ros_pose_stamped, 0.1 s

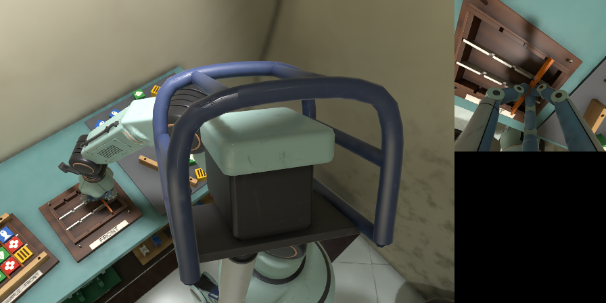R 405 265 55, 6 2 -100, 7 -100 -1, 0, tips 0 -10 145, 4 4 145, -6 4 144. Base. Camera -106 386 1132, 32 -41 -85, -64 -76 12
pose: {position: {x: 0.4051, y: 0.2650, z: 0.0553}, orientation: {x: -0.999, y: -0.032, z: -0.031, w: 0.007}}
gripper: {position: 0.0000}
thumb: {thumb_x: 0.0000, thumb_y: -0.0102, thumb_z: 0.1452}
index: {index_x: 0.0040, index_y: 0.0039, index_z: 0.1454}
middle: {middle_x: -0.0062, middle_y: 0.0037, middle_z: 0.1444}
base: {forward: 0.0000, left: 0.0000, turn_left: 0.000}

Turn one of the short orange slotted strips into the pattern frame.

pose: {position: {x: 0.4046, y: 0.2675, z: 0.0550}, orientation: {x: -0.999, y: -0.033, z: -0.031, w: 0.007}}
gripper: {position: 0.0231}
thumb: {thumb_x: 0.0000, thumb_y: 0.0116, thumb_z: 0.1309}
index: {index_x: -0.0216, index_y: -0.0121, index_z: 0.1215}
middle: {middle_x: 0.0197, middle_y: -0.0114, middle_z: 0.1226}
base: {forward: -0.0001, left: 0.0002, turn_left: 0.000}
